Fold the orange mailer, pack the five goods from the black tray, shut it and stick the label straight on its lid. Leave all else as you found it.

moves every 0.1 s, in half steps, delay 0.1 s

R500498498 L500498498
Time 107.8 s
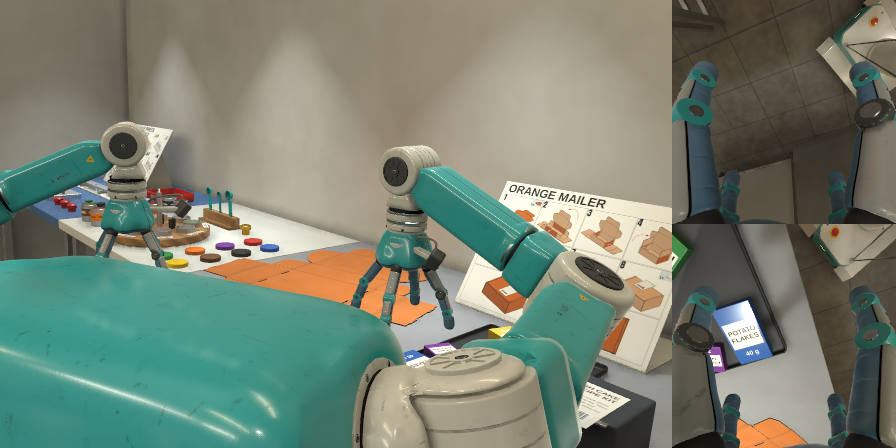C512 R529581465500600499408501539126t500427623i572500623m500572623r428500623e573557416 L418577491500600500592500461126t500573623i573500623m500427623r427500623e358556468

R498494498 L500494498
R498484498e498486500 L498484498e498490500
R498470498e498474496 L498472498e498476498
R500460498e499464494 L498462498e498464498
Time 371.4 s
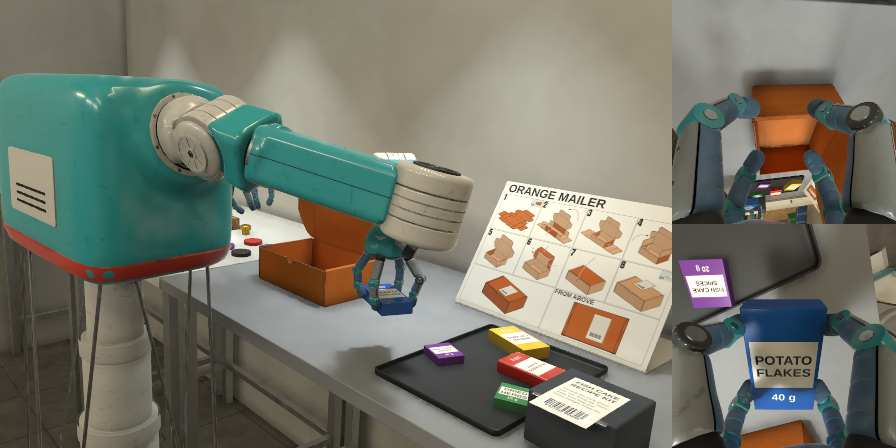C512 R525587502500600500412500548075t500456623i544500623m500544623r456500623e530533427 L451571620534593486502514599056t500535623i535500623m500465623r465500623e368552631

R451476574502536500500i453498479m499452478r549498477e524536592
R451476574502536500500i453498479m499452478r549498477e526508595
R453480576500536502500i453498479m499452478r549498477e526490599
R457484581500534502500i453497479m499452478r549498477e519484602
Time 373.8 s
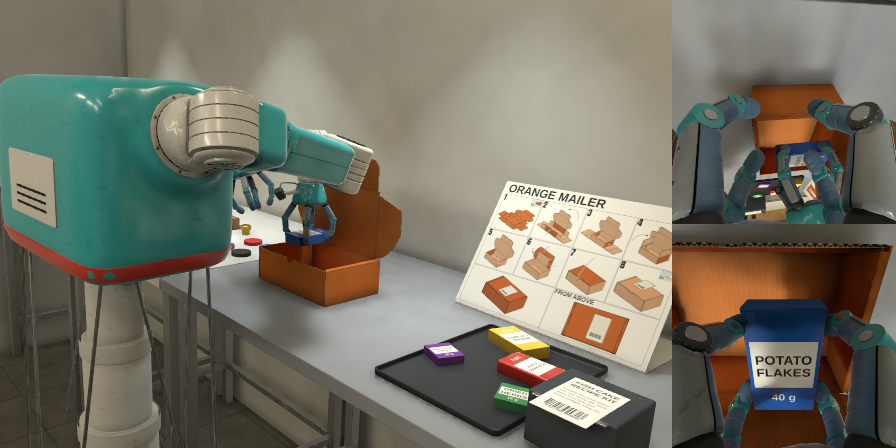C512 R486585599500600500505500600075t500456623i544500623m500544623r456500623e505533529 L451571620534593486502514599056t500535623i535500623m500465623r465500623e368553631

R500502498i453496479m498453479r549496477
R500530500i453496479m498453479r549496477
R498562500i454496479m498453479r549496477
R496574500i454496479m498453479r549496477
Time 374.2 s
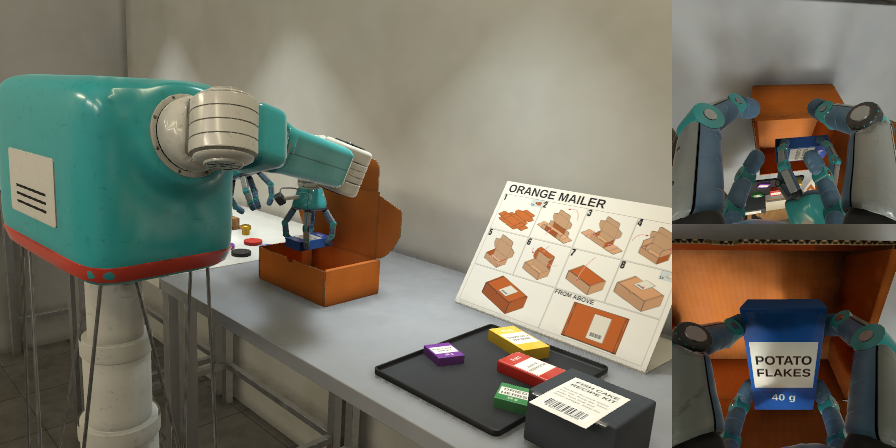C512 R487590600500600500505500600075t500456623i544500623m500544623r456500623e504535529 L451571620534593486502514599056t500535623i535500623m500465623r465500623e368553631

R496570500500500500500i454496479m498453479r549496477
R498558498i454496480m498453480r549496477
R498546498i454496480m498453480r549496477
R500534500i454496480m498453480r549496477
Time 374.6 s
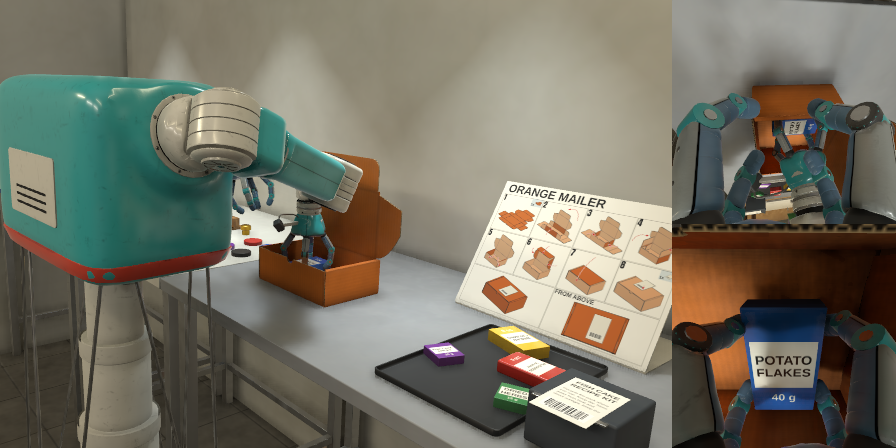C512 R486605600500600500505500600075t500456623i544500623m500544623r456500623e500542529 L451571620534593486502514599056t500535623i535500623m500465623r465500623e368553631

R498524500i454496480m498453480r549496477
Ri454496480m498454480r549496477
R498500498i454496480m498454480r549496477
Ri454496480m498454480r549496477
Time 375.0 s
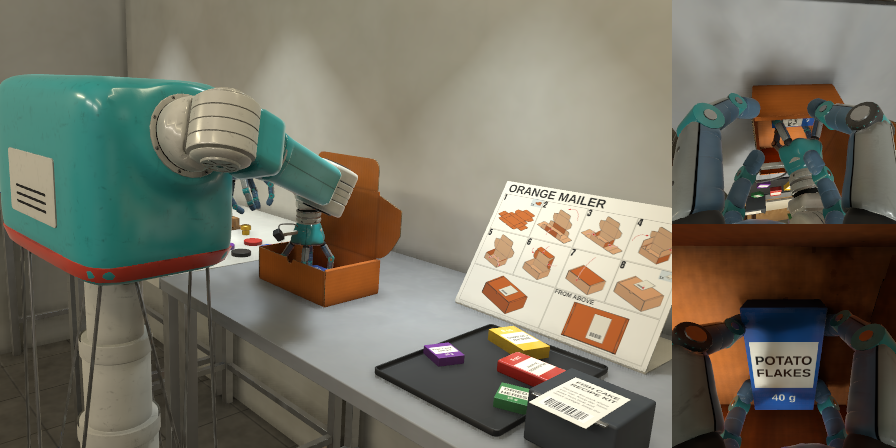C512 R486609600500600500505500600075t500456622i544500623m500544623r456500623e498544529 L451571620534593486502514599056t500535623i535500623m500465623r465500623e368553631

Ri454496480m498454480r549496477
Rt500525494i463498488m498463488r539498486
Rt500509499i486499498m499486498r515499498
Rt500499500i501500500m500501500r499500500
Rt500498500i502500500m500502500r498500500
Rt500498500i502500500m500502500r498500500
Rt500497500i503500500m500503500r497500500
Rt500489500i511500500m500511500r489500500
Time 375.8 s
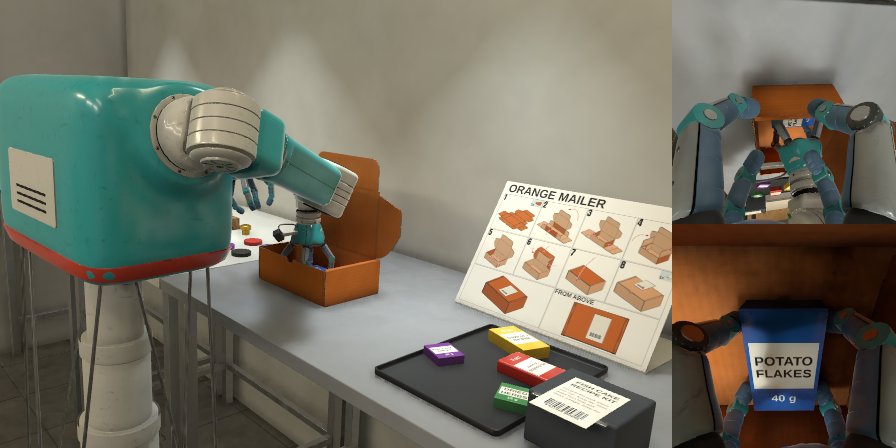C512 R486609600500600500505500600083t500452622i548500623m500548623r452500623e498544529 L451571620534593486502514599056t500535623i535500623m500465623r465500623e368553631

Rt500478499i522500499m500521499r478500499
Rt500476499i525500499m500525499r475500499
Rt500485500i516500500m500516500r484500500
Rr494500500
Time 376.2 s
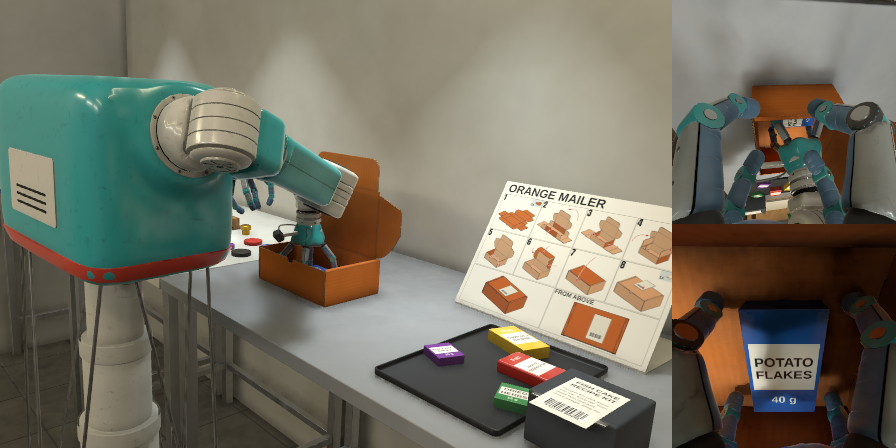C512 R486610600500600500505500600126t500429622i571500623m500571623r429500622e498545529 L451571620534593486502514599056t500535623i535500623m500465623r465500623e368553631

Rt500500501m500500501
hold
Ri499500500m500499500
Rt500501500
hold
R500490498
R500456500e516476501
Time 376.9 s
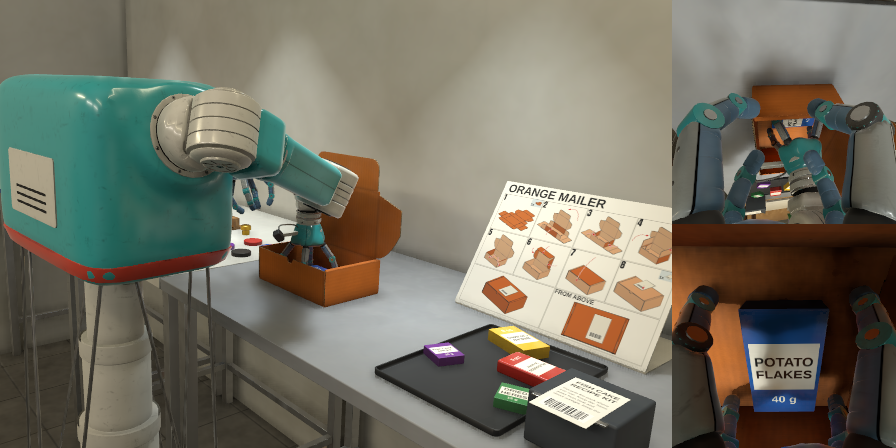C512 R486610600500600500505500600126t500427623i572500623m500573623r427500623e498545529 L451571620534593486502514599056t500535623i535500623m500465623r465500623e368553631

R500422498
R503410492500498500500
R510416483500494500500
R521430468500488500500
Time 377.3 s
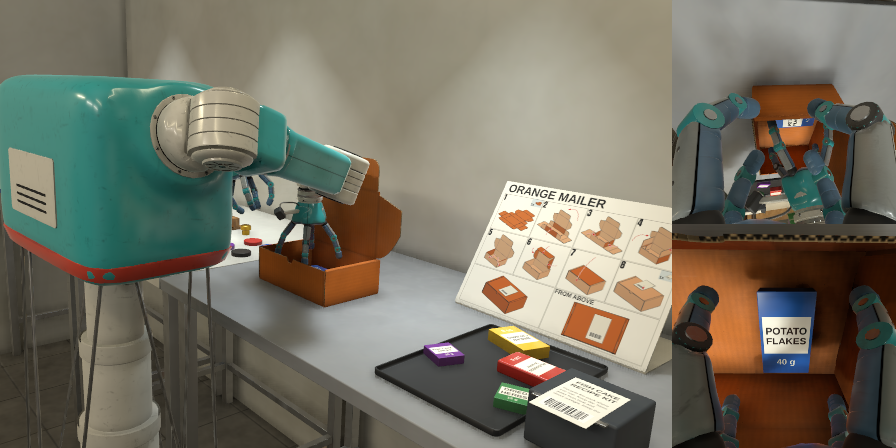C512 R487594599500600500504500600126t500428623i572500623m500573623r427500623e503538529 L451571620534593486502514599056t500535623i535500623m500465623r465500623e368553631

R532446455500482500500
R546464438498476500500
R555478426498470500500
R559486417500466500500
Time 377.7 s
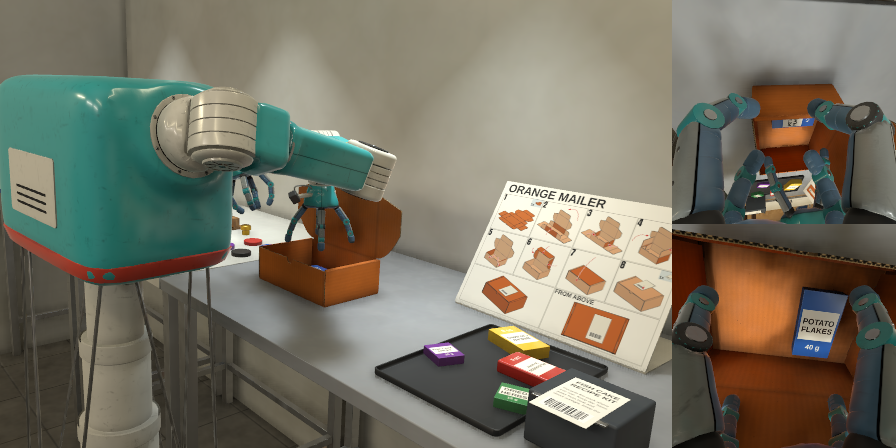C512 R495584588501600500489500599126t500428623i573500623m500573623r427500623e515535521 L451571620534593486502514599056t500535623i535500623m500465623r465500623e368553631

R562490415500466500500e565496417
R562490413498466500500e560488415
R560488415498466500500
R562490415500466500500
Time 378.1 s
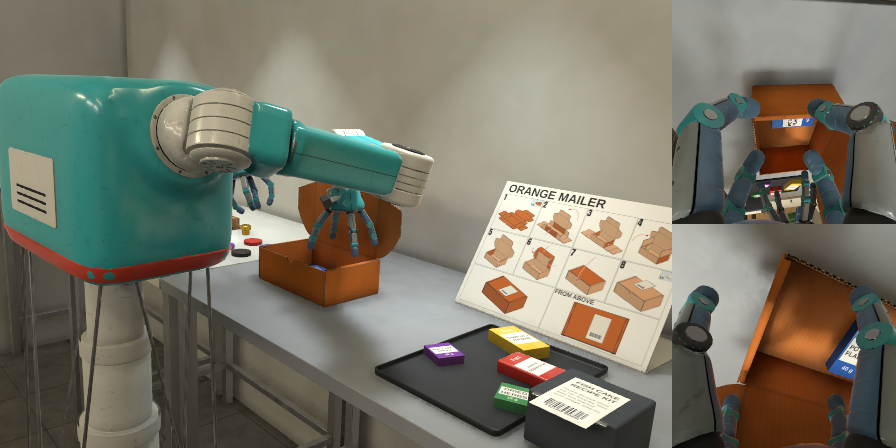C512 R509583570500600500464500593126t500428623i573500623m500573623r427500623e529534503 L451571620534593486502514599056t500535623i535500623m500465623r465500623e368553631

R564490415500466500500
R564490415498466500500
R564492415498466500500
R563494417500468500500
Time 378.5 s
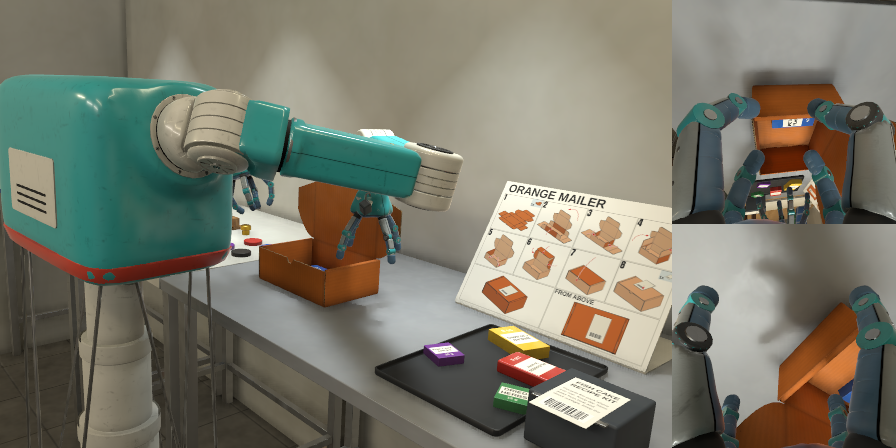C512 R522581552500600500441500581126t500428623i573500623m500573623r427500623e538532483 L451571620534593486502514599056t500535623i535500623m500465623r465500623e368553631

R565496417500470500500
R567500419498470500500
R567502421498472500500
R567502419500472500500
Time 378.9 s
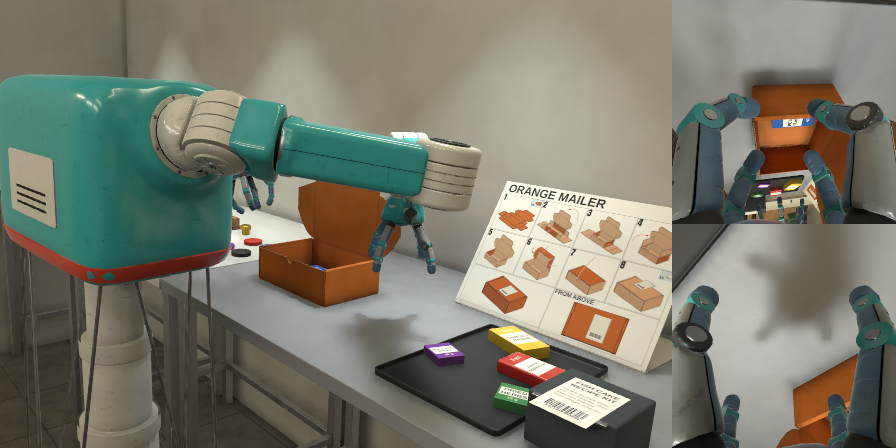C512 R537581534500600500424500565126t500428623i573500623m500573623r427500623e540528464 L451571620534593486502514599056t500535623i535500623m500465623r465500623e368553631

R569502420500472500500
R569504420500472498500
R569504422500474498500
R569504422500474500500
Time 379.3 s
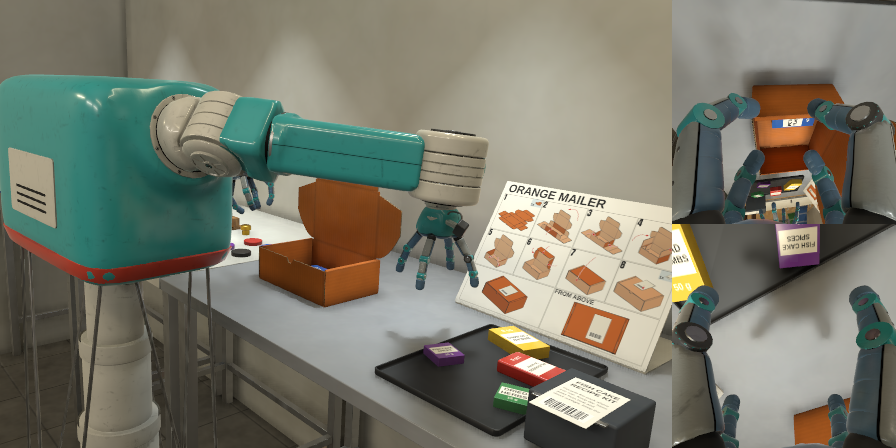C512 R552582517500600500413500549126t500428623i573500623m500573623r427500623e539523448 L451571620534593486502514599056t500535623i535500623m500465623r465500623e368553631

R571504422500472500500
R569504420500472500500
R569504422498472498500
R569504422498472498500e488482471
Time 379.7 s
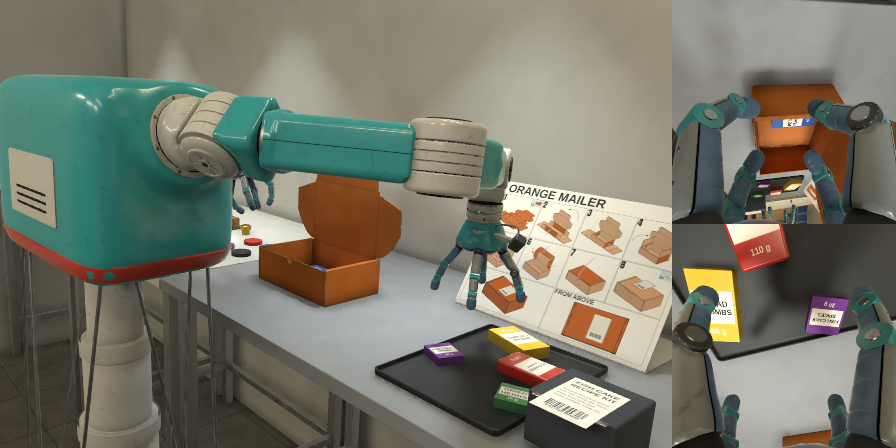C512 R567584500500600500405500530126t500428623i573500623m500573623r427500623e536520437 L451571620534593486502514599056t500535623i535500623m500465623r465500623e368553631

R569504422500472500500e492484479
R571504420500472500500
R565504425500474498500
R540500453500484498500
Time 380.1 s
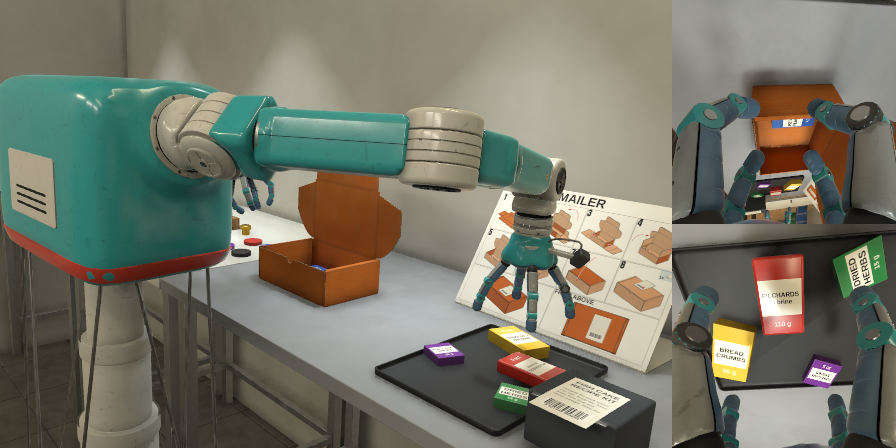C512 R583585483500600500401500510126t500428623i573500623m500573623r427500623e534517432 L451571620534593486502514599056t500535623i535500623m500465623r465500623e368553631

hold
hold
hold
R500510498t500505500i495500500m500496500r505500500
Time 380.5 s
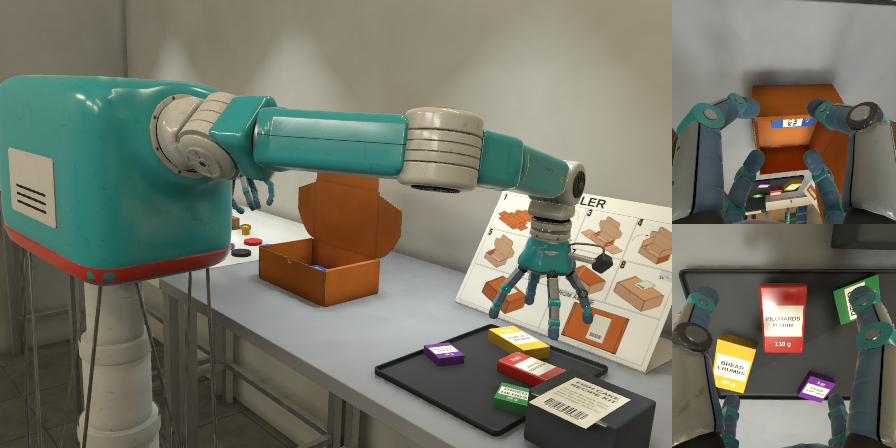C512 R586585479500600500400500505126t500428623i573500623m500573623r427500623e534517431 L451571620534593486502514599056t500535623i535500623m500465623r465500623e368553631

R500522498t500512500i488500500m500488500r513500500
R500526498t500512500i488500500m500488500r513500500
R500526498t500510500i489500500m500489500r512500500
R500524498500500500500t500506500i496500500m500496500r505500500
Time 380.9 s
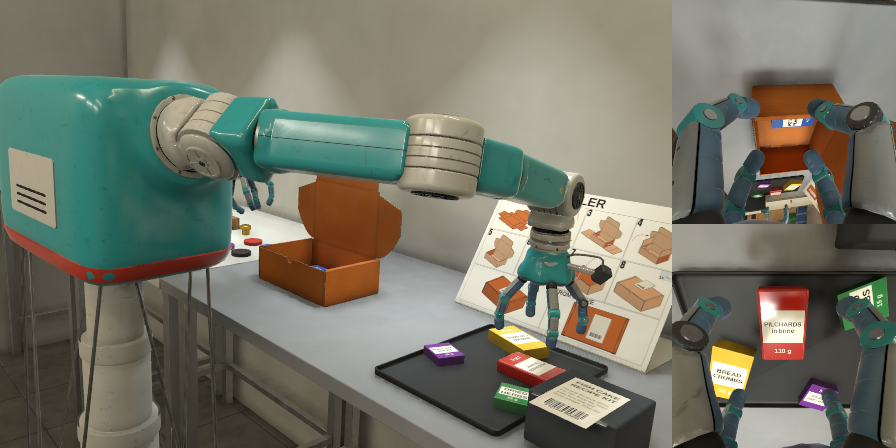C512 R586590479500600500400500505108t500439623i561500623m500561623r440500623e534519432 L451571620534593486502514599056t500535623i535500623m500465623r465500623e368553631

R500524498t500505500i495500500m500496500r505500500
R502526498t500504500i496500500m500496500
R502526498t500498500r503500500
R500524498t500500499m500497500
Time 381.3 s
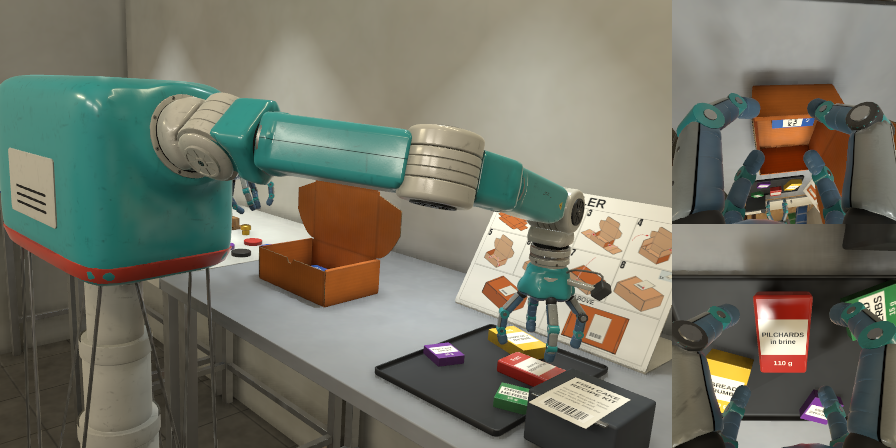C512 R587596479500600500400500505097t500446623i555500623m500556623r445500623e534522433 L451571620534593486502514599056t500535623i535500623m500465623r465500623e368553631

R500524498t500501500i495500500m500495500r506500500
R500524498t500514500i479500499m500479499r522500499
R500524498t500504500i494500500m500494500r506500500
R500524498t500498500i505500500m500504500r494500500
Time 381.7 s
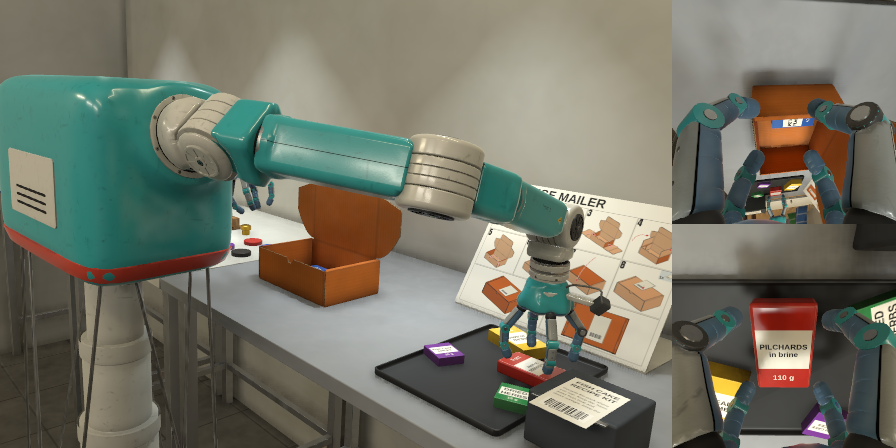C512 R587602479500600500400500505080t500451623i544500623m500545623r457500623e535525434 L451571620534593486502514599056t500535623i535500623m500465623r465500623e368553631

R500522498t500494500m500511500
R500520498
R498518500
R498512500
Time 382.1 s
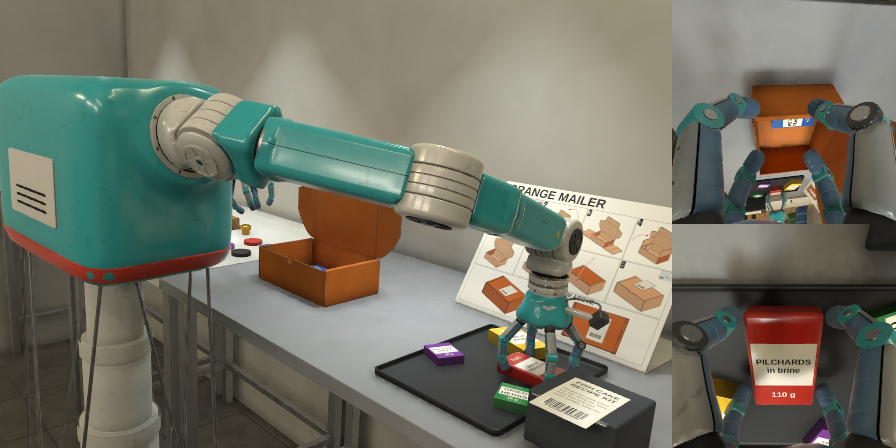C512 R587607479500600500400500505092t500447623i553500623m500553623r447500623e535528435 L451571620534593486502514599056t500535623i535500623m500465623r465500623e368553631

hold
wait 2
R500498498t500510500i492500500m500492500r508500500
R500500498t500514500i489500500m500488500r512500500
R498502500t500508500i489500500m500488500r512500500
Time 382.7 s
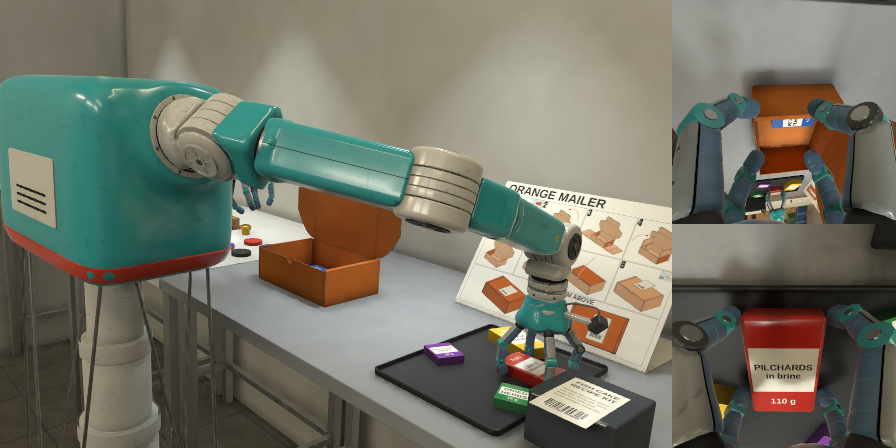C512 R587609479500600500400500505090t500448623i552500623m500552623r448500623e535529436 L451571620534593486502514599056t500535623i535500623m500465623r465500623e368553631

R498502500t500504500i490500500
Rt500519497i468500494m500469494r530500494
Rt500534490i451500482m500451482r548500482
Rt500538487i447500477m500448477r552500477
Rr551500478
Rt500536488m500449478
R498498500i449500478
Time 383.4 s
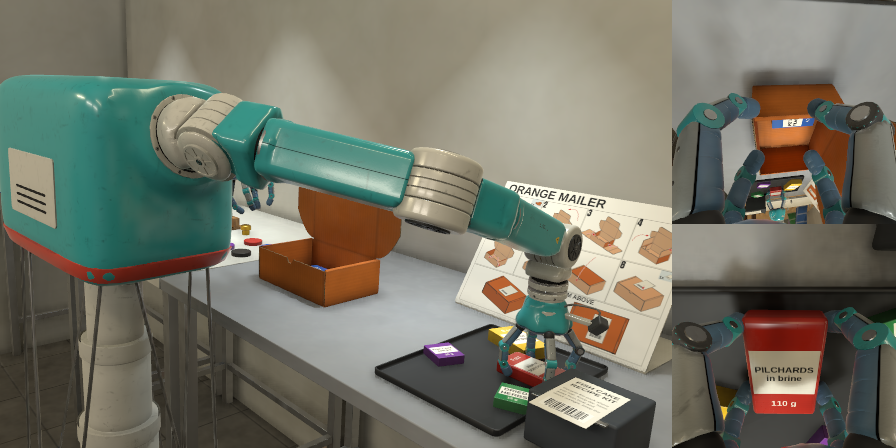C512 R587609479500600500400500505080t500454623i548500623m500547623r453500623e535530436 L451571620534593486502514599056t500535623i535500623m500465623r465500623e368553631

R498488500
R498476500
R500458500500500500500
R500446498
R498438500
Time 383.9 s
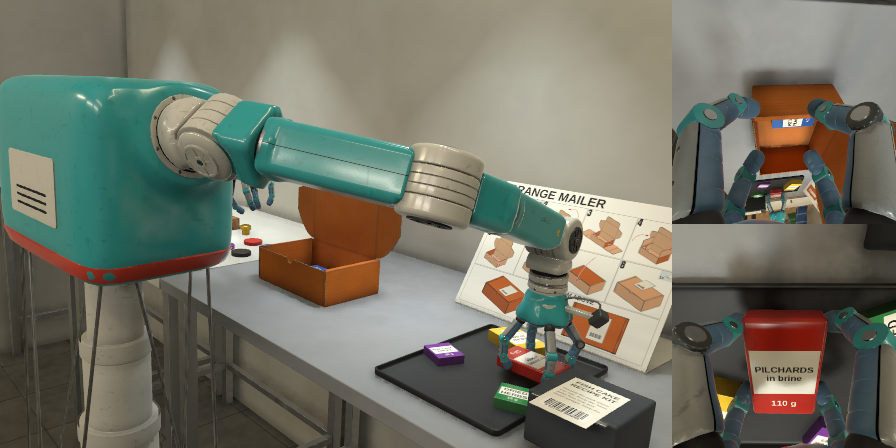C512 R587605479500600500400500505080t500454623i548500623m500547623r454500623e535528435 L451571620534593486502514599056t500535623i535500623m500465623r465500623e368553631

R498438500
R498460500
R500484498
hold
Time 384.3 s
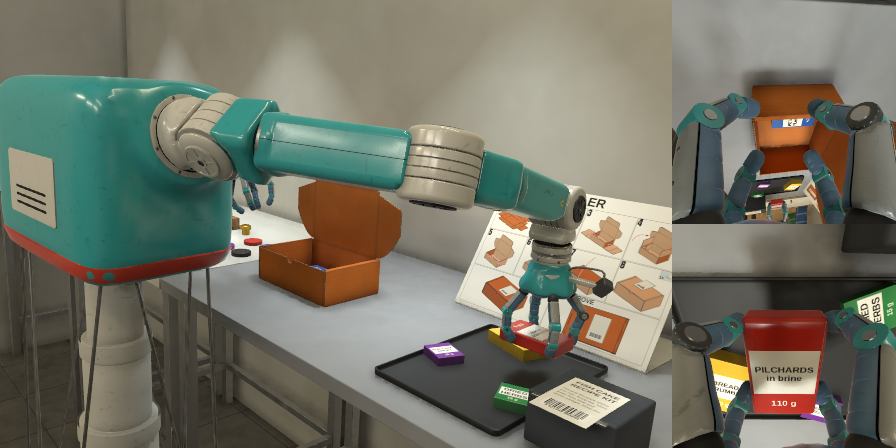C512 R587594479500600500400500505080t500454623i548500623m500547623r454500623e534522433 L451571620534593486502514599056t500535623i535500623m500465623r465500623e368553631

hold
R469490533500512500500
R440482565500524500500e503488506
R429478578500528500500e505488510
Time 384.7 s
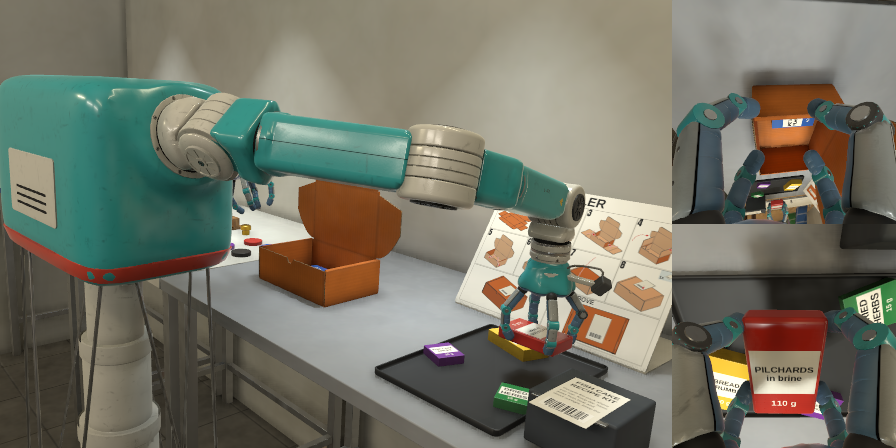C512 R585594481500600500400500509080t500454623i548500623m500547623r454500623e534522433 L451571620534593486502514599056t500535623i535500623m500465623r465500623e368553631

R429480576500530500500
R429482578500530500500
R431478576502530500500
R429478578502530502500
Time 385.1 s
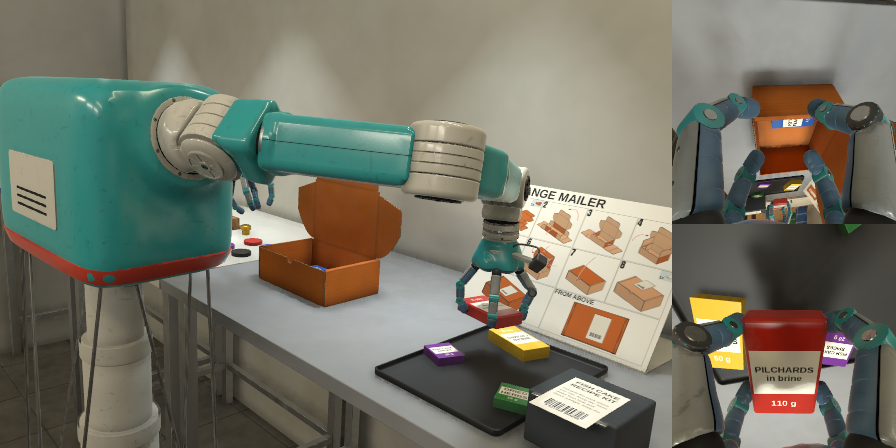C512 R570590498500600499405501530080t500454623i548500623m500547623r454500623e536521436 L451571620534593486502514599056t500535623i535500623m500465623r465500623e368553631

R429480578500530502500
R431480578500530500500
R431480576500530500500
R429480576500528502500
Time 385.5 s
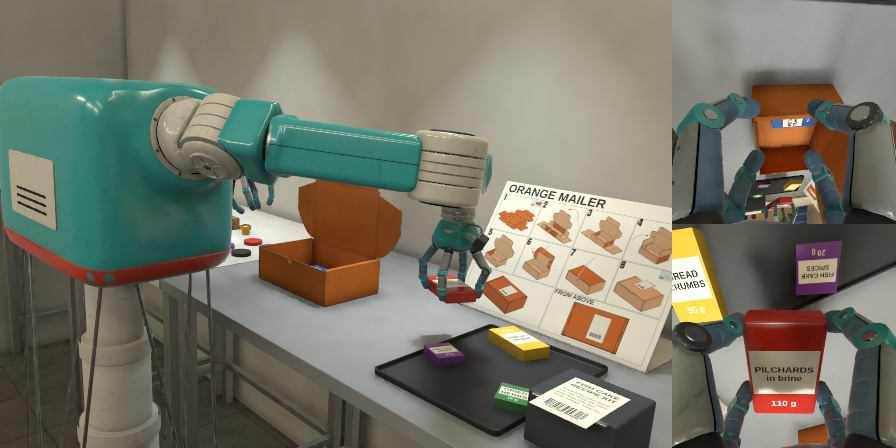C512 R555586516500600499414500550080t500454623i548500623m500547623r454500623e539524446 L451571620534593486502514599056t500535623i535500623m500465623r465500623e368553631

R429480576500528502500
R431480576502530500500
R431482576502530500500e501510576
R433486575500532500500e497510582
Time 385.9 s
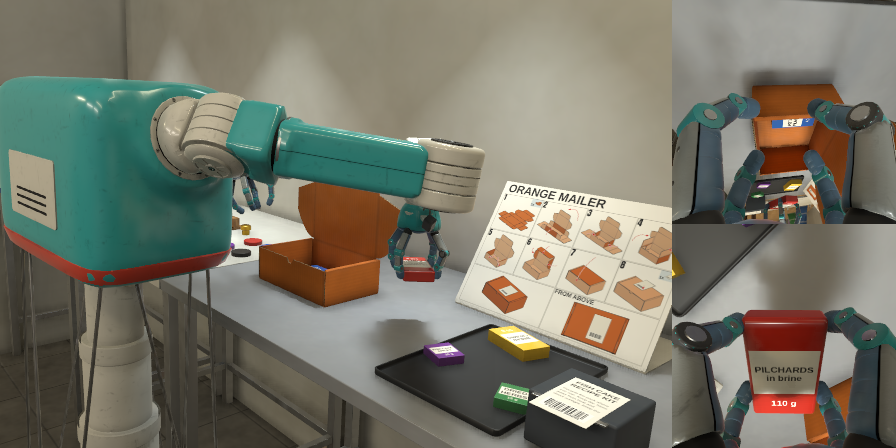C512 R540582532500600500426500568080t500454623i548500623m500547623r454500623e540528460 L451571620534593486502514599056t500535623i535500623m500465623r465500623e368553631

R435488575500532500500e493512582
R440494571502534500500m501449478e489514579
R442498569502534500500m501449478
R444502565500536500500m501449478
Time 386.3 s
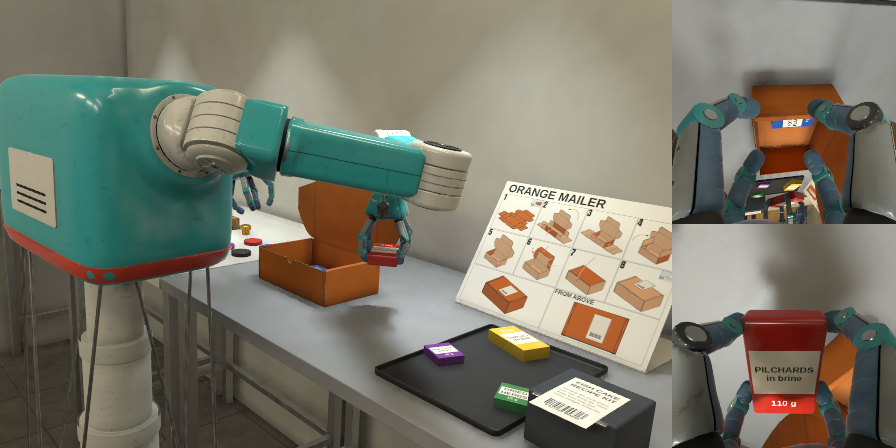C512 R527581549500600500445500583080t500454623i548500623m500547623r454500623e539530477 L451571620534593486502514599056t500535623i535500623m500465623r465500623e368553631

R446504566500536500500m501449478
R448506566500536500500m501449478
R448508566502536500500m502449478
R448508564502536500500m502449478
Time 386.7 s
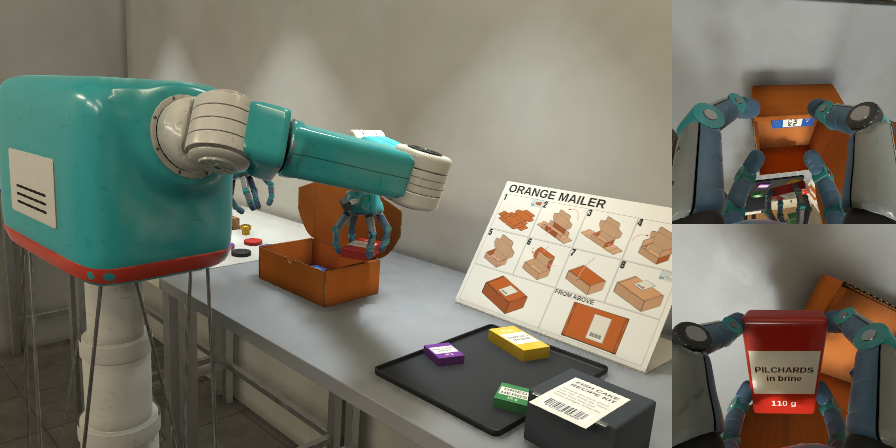C512 R515582564500600499469501595080t500454623i548500623m500547623r454500623e534534494 L451571620534593486502514599056t500535623i535500623m500465623r465500623e368553631

R448508564502536500500m502449478
R448508564500538500500m502449478
R453506560500534500500m502449478
R469502535502520500500m502449478
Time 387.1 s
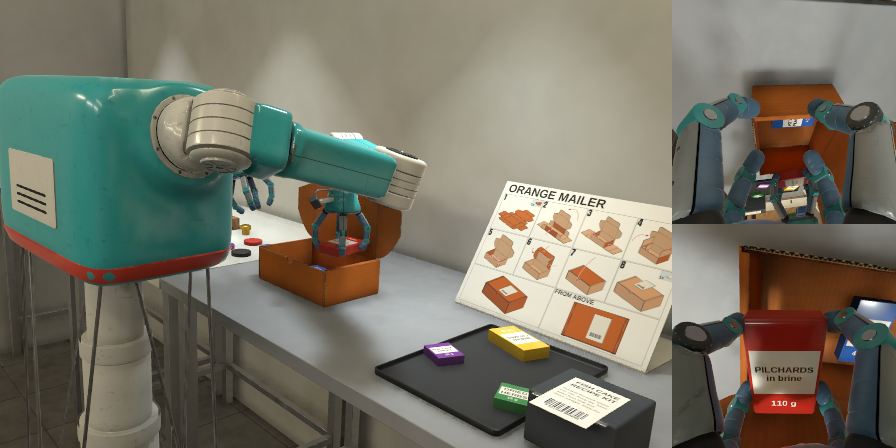C512 R504585578500600499496501600080t500454623i548500623m500547623r454500623e525536509 L451571620534593486502514599056t500535623i535500623m500465623r465500623e368553631

R487498511502508500500m502449478
Rm502449478
R500496498m502449478
R500502500m502449478
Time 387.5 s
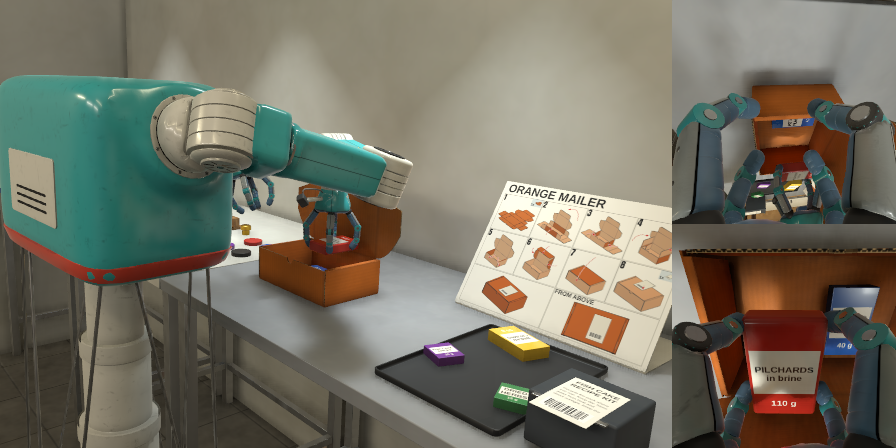C512 R500586582500600500506500600080t500454623i548500623m500547623r454500623e521536513 L451571620534593486502514599056t500535623i535500623m500465623r465500623e368553631

R500530500m502449478
R498560498m502449478
R498574496m502449478
R500570498m502449478
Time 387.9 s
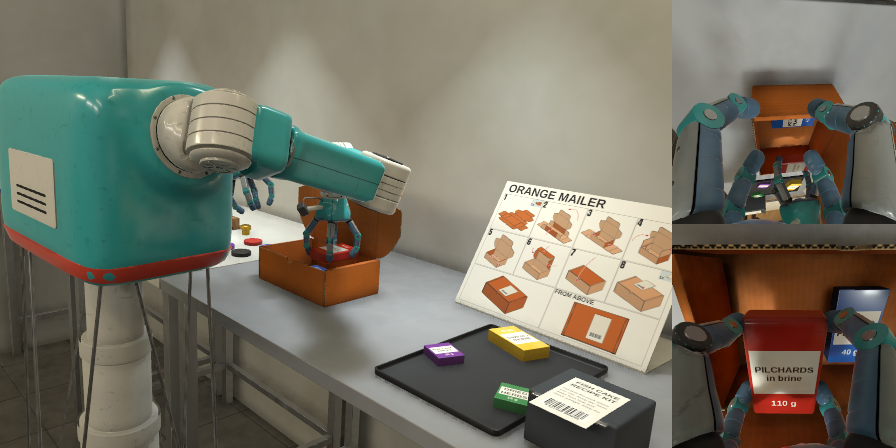C512 R500593583500600500505500600080t500454623i548500623m500547623r454500623e520540513 L451571620534593486502514599056t500535623i535500623m500465623r465500623e368553631

R500558498m502449478
R498544498m502449478
R498532498m502449478
R498522498m502449478
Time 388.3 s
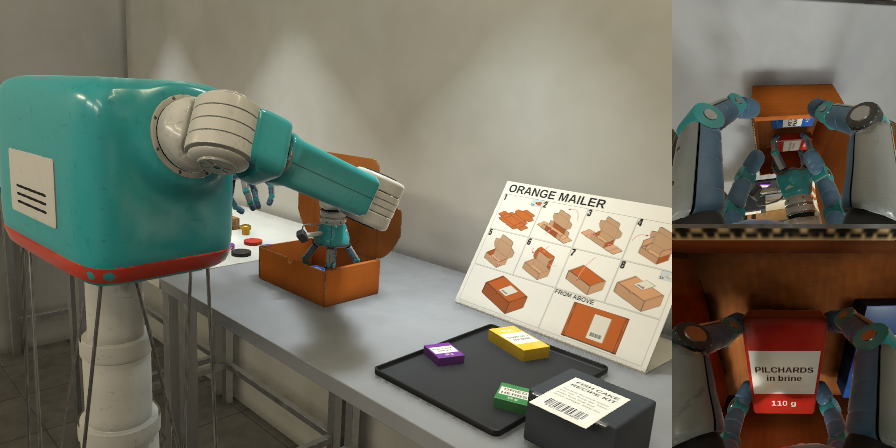C512 R501606582500600500505500600080t500454623i548500623m500547623r454500623e518547512 L451571620534593486502514599056t500535623i535500623m500465623r465500623e368553631

R498510500m502449478
Rm502449478
Rm502449478
Rm502449478
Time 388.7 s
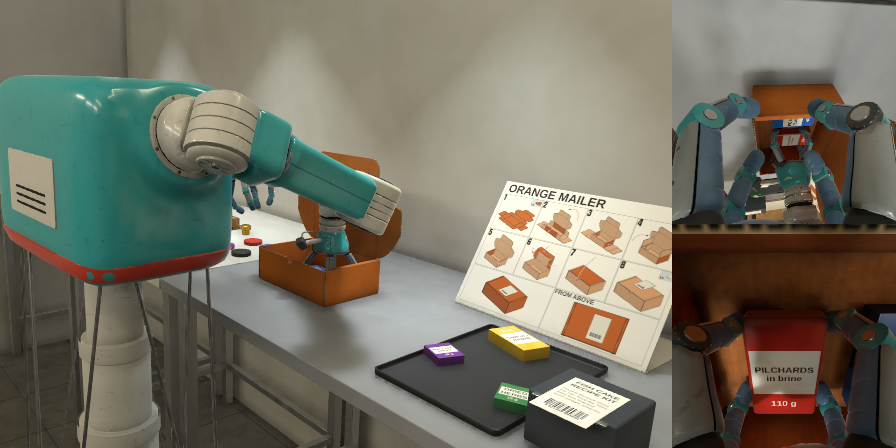C512 R501609582500600500505500600080t500454623i547500623m500547623r454500623e517548512 L451571620534593486502514599056t500535623i535500623m500465623r465500623e368553631

R500502498t500528493i459500487m502459487r540500487
Rt500510499i485500499m501485499r515500499
Rt500499500i501500500m500501500r499500500
Rt500498500i502500500m500502500r498500500
Rt500497500i502500500m500502500r498500500
Rt500497500i503500500m500503500r497500500
